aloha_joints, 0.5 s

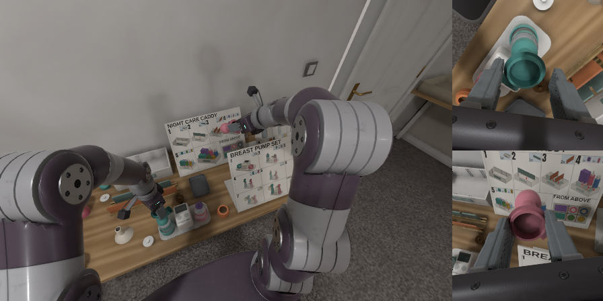R joints 27 0 11 112 67 37 84, 502 -271 399, 72 26 -64, 34 -94 1, 42. L joints -17 18 16 112 -3 33 -40, 396 91 188, 2 2 -100, 86 51 3, 58. Torso joints 753. Base. Camera 17 -32 811, 65 -26 -71, -38 -93 0
[-0.298, 0.321, 0.275, 1.961, -0.046, 0.571, -0.703, 0.61, 0.464, 0.005, 0.197, 1.954, 1.170, 0.650, 1.462, 0.45, 0.753, 0.000, 0.000, 0.000]

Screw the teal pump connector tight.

[-0.301, 0.325, 0.280, 1.941, -0.052, 0.600, -0.116, 0.02, 0.464, 0.005, 0.198, 1.955, 1.171, 0.650, 1.460, 0.35, 0.753, 0.000, 0.000, 0.000]
